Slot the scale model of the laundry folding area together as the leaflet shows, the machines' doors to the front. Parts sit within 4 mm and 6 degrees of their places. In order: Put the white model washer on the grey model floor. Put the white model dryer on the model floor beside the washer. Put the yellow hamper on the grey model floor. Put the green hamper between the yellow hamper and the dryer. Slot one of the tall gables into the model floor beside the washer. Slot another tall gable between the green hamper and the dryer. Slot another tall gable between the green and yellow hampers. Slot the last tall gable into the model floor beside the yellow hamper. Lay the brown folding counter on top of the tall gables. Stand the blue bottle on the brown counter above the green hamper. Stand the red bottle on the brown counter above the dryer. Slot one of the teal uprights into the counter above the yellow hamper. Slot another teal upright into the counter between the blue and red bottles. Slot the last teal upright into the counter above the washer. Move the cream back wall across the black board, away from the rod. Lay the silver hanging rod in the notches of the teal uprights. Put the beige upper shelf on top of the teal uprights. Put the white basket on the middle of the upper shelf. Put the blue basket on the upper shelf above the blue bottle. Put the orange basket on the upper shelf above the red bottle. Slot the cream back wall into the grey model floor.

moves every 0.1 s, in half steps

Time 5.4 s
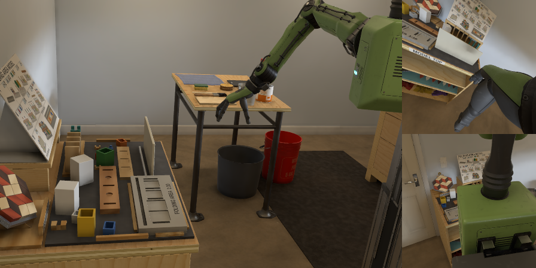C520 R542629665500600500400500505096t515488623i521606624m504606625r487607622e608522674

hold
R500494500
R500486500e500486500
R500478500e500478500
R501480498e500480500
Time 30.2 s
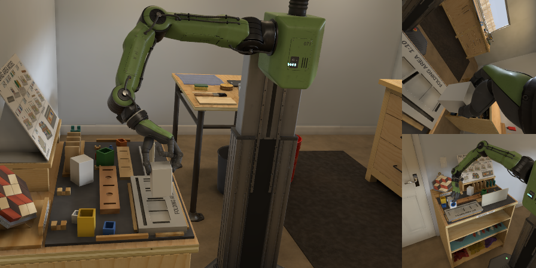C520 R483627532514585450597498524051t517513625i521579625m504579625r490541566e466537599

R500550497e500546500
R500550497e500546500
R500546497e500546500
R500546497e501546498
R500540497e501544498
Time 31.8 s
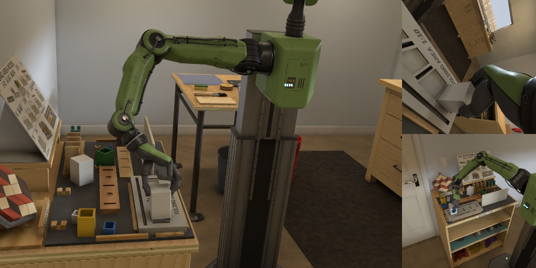C520 R483645532514586450597498524051t517513625i521579625m504579625r490541566e466554598

R500504503
R495502503
R495500503
R495500503
R499502502
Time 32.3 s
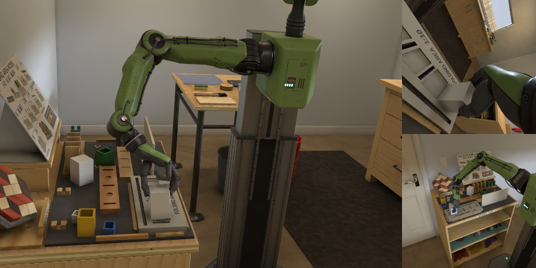C520 R482645533514585450597498524051t517513625i521580625m504579625r490541566e466555599

R502504501500500503500
R505504497502500504500
R507504495503500505500
hold
hold
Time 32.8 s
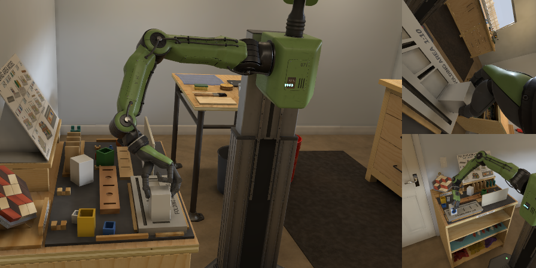C520 R483646532511587451597501524051t517513625i520580625m504579625r490541566e467554597

R500500500
hold
Rt499501499i500499500m500500501
Rt499500500i500499500m500500501
Rt500499500i500501500m500501500
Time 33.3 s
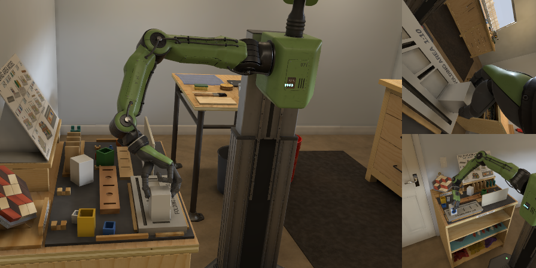C520 R483646532511587451597501524053t516512625i520580625m504581625r490541566e467554597

R500500500t500499500i500502500m500501499
Rt500498500i500503500m500503499
Rt500496500i500504500m500504500
Rt500493500i501506500m501506500
Ri502505500m502505500
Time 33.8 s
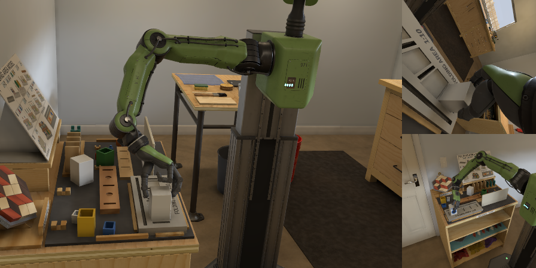C520 R483646532511587451597501524063t516507625i521586625m504585625r490541566e467554597

Rt499497499i502503500m502503500
Ri502501500
hold
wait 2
R500490500e501488498
R500474500e501472498
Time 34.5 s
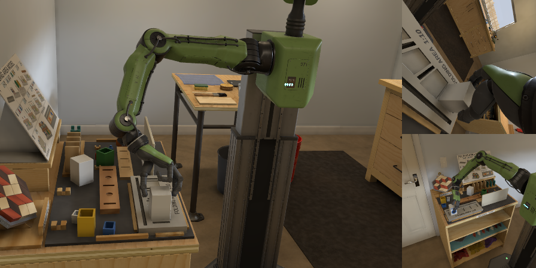C520 R483645532511587451597501524069t515504624i523588625m506588625r490541566e467553597

R502458501e501460498
R503452503e500454500
R502458501e500456500
R500474500e500472500
Re500488500
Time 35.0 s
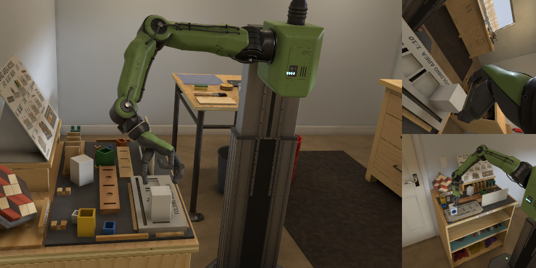C520 R483636532511587451597501524069t515504624i523589625m506588625r490541566e467543597

R500500500
hold
hold
hold
R473502512505510497500
R441504522512518494500
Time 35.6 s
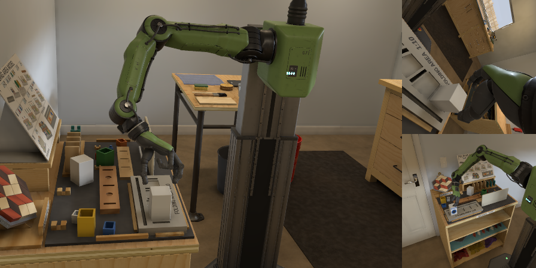C520 R483636533512587451597500524069t515504624i523589625m506588625r490541566e466544598

R414506536515526491500
R407504543518530491500
R403504550518532491500
R406502553518532494500
R410504558517532495500
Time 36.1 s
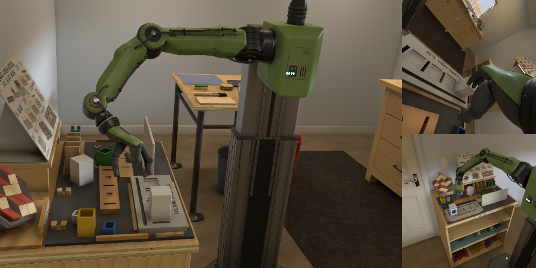C520 R460637543508592462600491499069t515504624i523589625m506588625r490541566e463551606

R410504561515534497500
R412504565514534498500
R415502568514534498500
R420502571516534500500
R423502574514534501500
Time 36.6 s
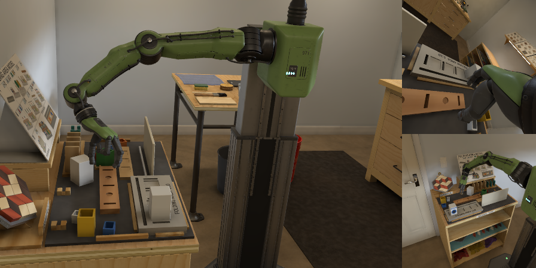C520 R435638562501597474593490465069t515504624i523589625m506588625r490541566e461558614

R425502578513536503500
R426502579513536503500
R429506582512536504500
R437510578511536506500
R456516557506526505500
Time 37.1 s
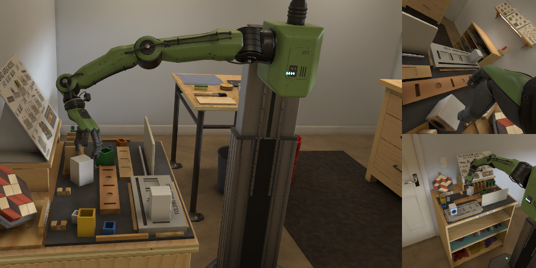C520 R418639581493599485580497440069t515504624i523589625m506588625r490541566e460563623

R478520531503516505500
R492514509
R499506502500502503500
hold
hold
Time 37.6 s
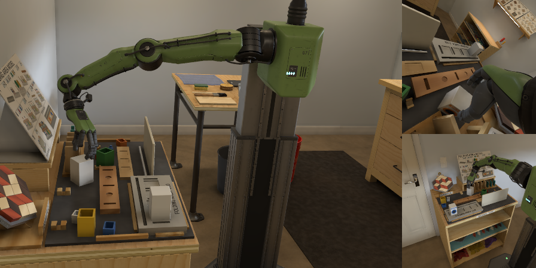C520 R413642587488599488573500431069t515504624i523589625m506588625r490541566e460565625

hold
R501510498e500508500
R501526498e500524500
R500538500e500538500
R500538500e500540500
R500526500e500528500
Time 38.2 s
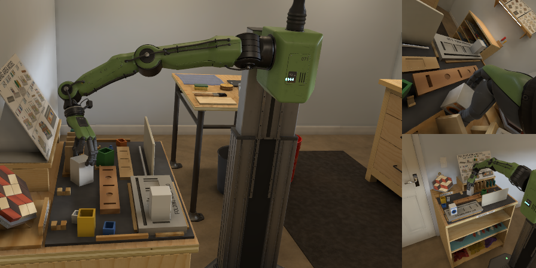C520 R413649587488598488573500431069t515504624i523589625m506588625r490541566e460571625

Re500512500
hold
hold
hold
R500502500
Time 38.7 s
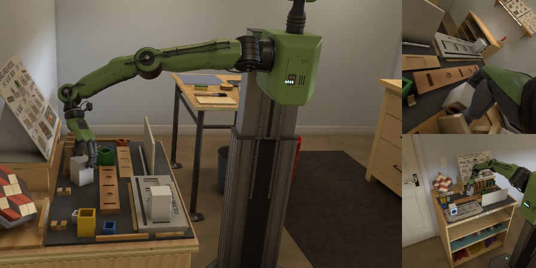C520 R413650587488598488573500432069t515504624i523589625m506588625r490541566e460572625

Rt501510500i498490500m498491500
hold
Ri498493500
Ri499498500
Rt501506501i499497501m500497501
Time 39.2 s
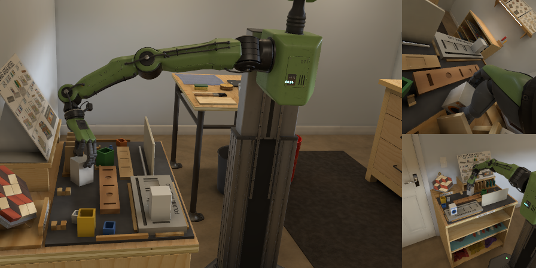C520 R413650587488598488573500431054t516512624i521580625m504581625r490541566e460573625

Rt501508501i499496500m500496501
Rt501510501i499494500m500495501
Rt501511500i500494499m500494500
Rt501513498i500493498m500493498
Rt501514497m501493497
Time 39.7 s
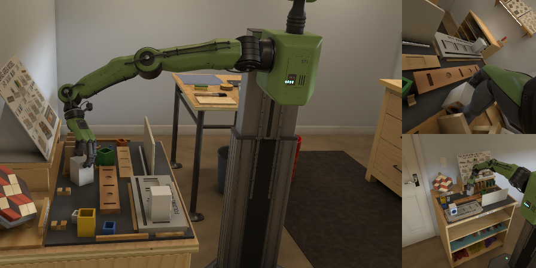C520 R413650587488598488573501431051t516513625i521579625m504579626r490541566e460572625

hold
hold
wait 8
R502494501
R502482501e500484500
R500466500e500466500
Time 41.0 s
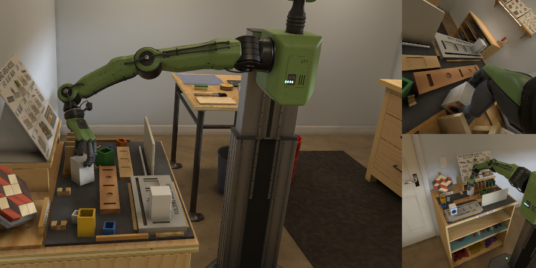C520 R413650587488599488573500432051t517513624i521579625m504579625r490541566e460572625

R501452498e501454498
R503442500e500452497
R503440500e500450497
R502444501e500452497
R502450501e500452500
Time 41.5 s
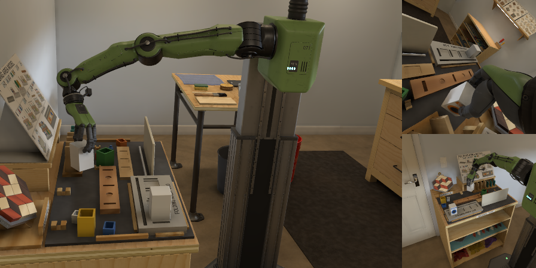C520 R413636587489599488573500432051t517513624i521579625m504579625r490541566e460559625

R502448501e500452500
R504450501e500452500
R504450501e500452500
R504456501e500454500
R502466501e500458503
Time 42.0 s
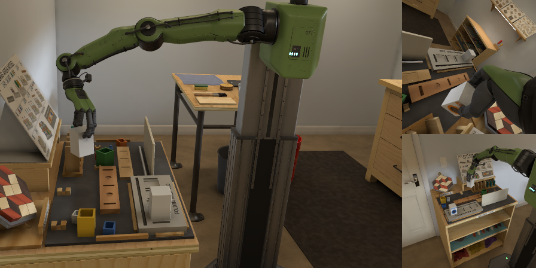C520 R413624587489599488573500432051t517513624i521579625m504579625r490541566e460547625

R502482501
hold
hold
hold
hold
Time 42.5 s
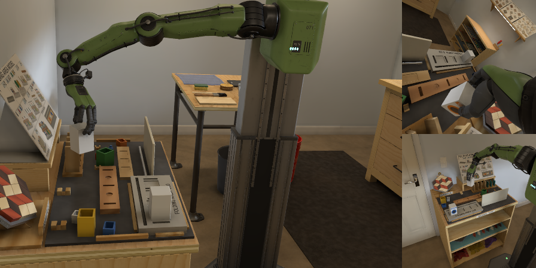C520 R413622587488599488573500432051t517513624i521579625m504579625r490541566e460544625

hold
B504500501
B511500502
B521500504
B531500506
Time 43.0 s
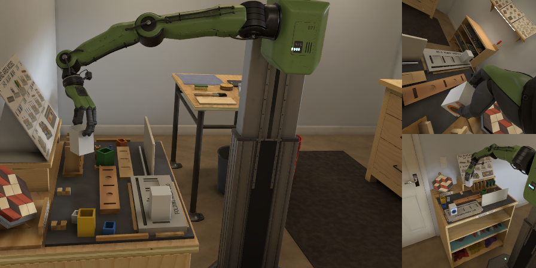C520 R414621583488598487573500432051t517513624i521579625m504579625r490541566e461544621

B541500508
B549500510
B556501512
B561501513
B566501513
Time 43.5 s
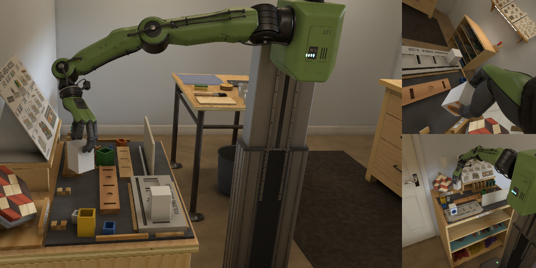C520 R423621547489598487576500435051t517513624i521579625m504579625r490541566e467544591

B571501512
B573501514
B574501514
B573501514
B571501514
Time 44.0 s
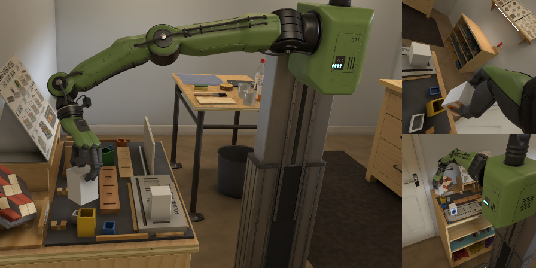C520 R436622502489599487579500439051t517513624i521579625m504579625r490541566e478544549

B567501513
B563501512
B557501510
B550500509
B541500507
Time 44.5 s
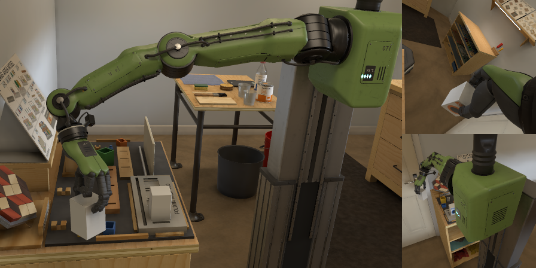C520 R448622467490599486581501442051t517513624i521579625m504579625r490541566e489544515

B532500506
B523500506
B513500503
B505500499
B500500491
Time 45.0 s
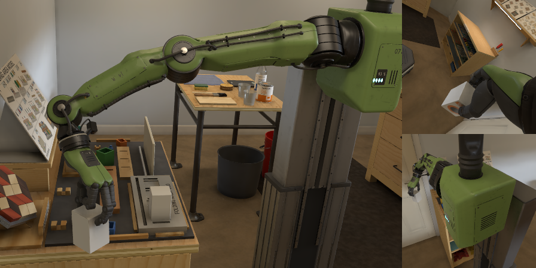C520 R452622458490599486582500443051t517513624i521579625m504579625r490541566e493544503

B498500480
R499498504 B498500468
B498500457
R500498503 B497500447
R500498503 B496500438
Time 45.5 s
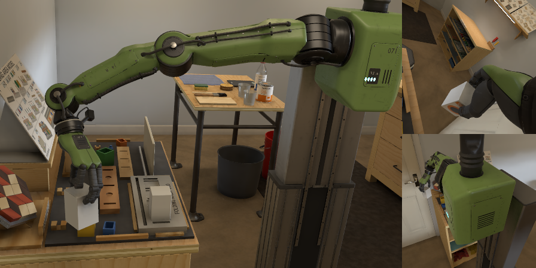C520 R440622482488599488573500432051t517513624i521579625m504579625r490541566e488544518

B496500430
R501498506 B497500424
R500498503 B496500420
B496501418
B496501416
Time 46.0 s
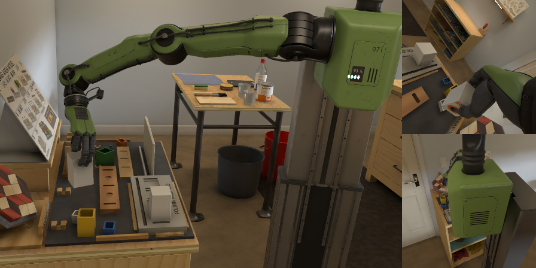C520 R427622534485599491552500414051t517513624i521579625m504579625r490541566e483544554

R502498501 B496501416
B496501418
B496501422
B496500427
B496500434
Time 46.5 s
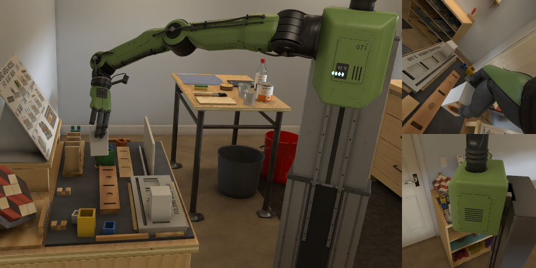C520 R428622588483598496526500403051t517513624i521579625m504579625r490541566e488544592

B497500442
R500498497 B498500450
B498500461
R499498494 B499500472
B499500484
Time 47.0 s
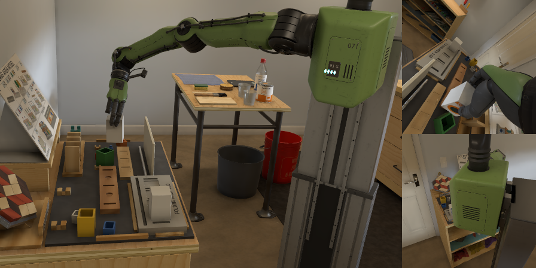C520 R435621615483598498511500401051t517513624i521579625m504579625r490541566e496544613

R499498494
hold
hold
hold
hold
hold
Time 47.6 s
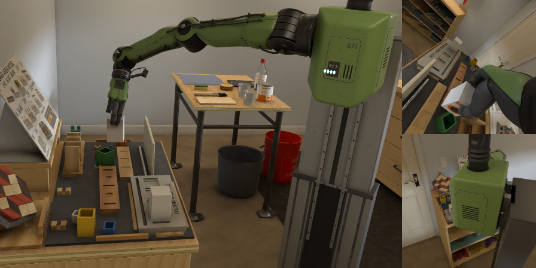C520 R435621615483599498511500401051t517513624i521579625m504579625r490541566e496544614

R501494498
R501488498
R501486498e500488500
hold
hold
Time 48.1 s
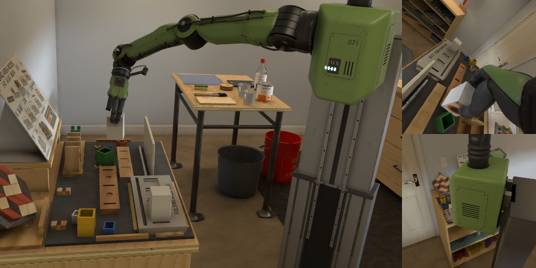C520 R435620615483598498511500401051t517513624i521579625m504579625r490541566e496542614

hold
hold
R487506472500506500500
R474516440498514499500
R464522414497520500500
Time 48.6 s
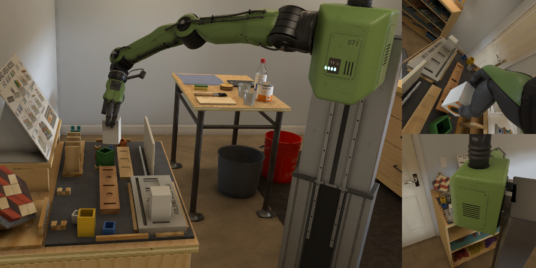C520 R432622608483599499505500400051t517513624i521579625m505579625r490541566e495541613

R461522405497522500500
R462522397497524503500
R467522394497528503500
R474524392496530505500
R482524391495532506500
